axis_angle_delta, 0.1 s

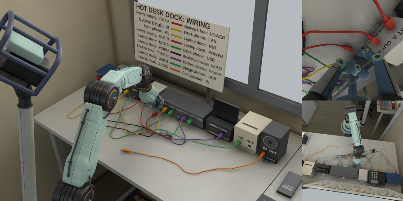R 614 160 45, 31 -1 -95, 95 4 31, 29, tips 0 29 102, 17 10 147, -17 10 147. Base. Camera -504 -883 1179, 59 56 -58, 65 -76 -7

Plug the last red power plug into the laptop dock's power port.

position: -1.1 0.0 0.1; rotation: 0.49 0.83 0.26 1.6; gripper: 2.8; thumb: 0.0 0.0 0.1; index: 0.0 -0.1 0.0; middle: 0.0 0.0 0.0
